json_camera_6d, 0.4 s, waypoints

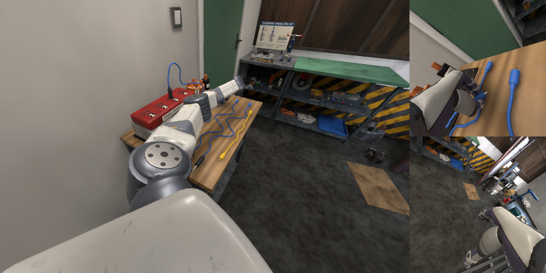R 522 221 267, 0 73 69, 90 -30 32, 96, tips 15 -12 123, 21 106 124, 4 106 125, -13 107 122, -28 104 102. L 126 -242 934, -19 59 78, 22 80 -55, 11, tips 16 -33 124, 20 -60 125, 4 -59 126, -12 -53 121, -28 -54 109. Base. Head 64 43. Camera 482, 0 -73 -69
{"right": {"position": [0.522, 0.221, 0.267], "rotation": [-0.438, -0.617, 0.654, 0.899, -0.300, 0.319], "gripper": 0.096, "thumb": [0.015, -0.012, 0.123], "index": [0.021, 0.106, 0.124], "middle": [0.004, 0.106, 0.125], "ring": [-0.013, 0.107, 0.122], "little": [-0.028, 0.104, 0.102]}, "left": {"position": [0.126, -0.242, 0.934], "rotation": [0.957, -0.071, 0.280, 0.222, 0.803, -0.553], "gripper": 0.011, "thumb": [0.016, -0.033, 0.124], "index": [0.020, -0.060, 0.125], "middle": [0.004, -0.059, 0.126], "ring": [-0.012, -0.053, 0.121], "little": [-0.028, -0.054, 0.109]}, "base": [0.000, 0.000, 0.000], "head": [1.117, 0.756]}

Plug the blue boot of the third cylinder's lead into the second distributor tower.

{"right": {"position": [0.522, 0.220, 0.267], "rotation": [-0.438, -0.616, 0.654, 0.899, -0.300, 0.319], "gripper": 0.096, "thumb": [0.015, -0.012, 0.123], "index": [0.021, 0.106, 0.124], "middle": [0.004, 0.106, 0.125], "ring": [-0.013, 0.107, 0.122], "little": [-0.028, 0.104, 0.102]}, "left": {"position": [0.128, -0.257, 0.917], "rotation": [0.957, -0.070, 0.282, 0.222, 0.802, -0.554], "gripper": 0.000, "thumb": [0.019, -0.062, 0.111], "index": [0.020, -0.041, 0.118], "middle": [0.005, -0.048, 0.121], "ring": [-0.012, -0.050, 0.120], "little": [-0.028, -0.054, 0.109]}, "base": [0.000, 0.000, 0.000], "head": [1.117, 0.756]}
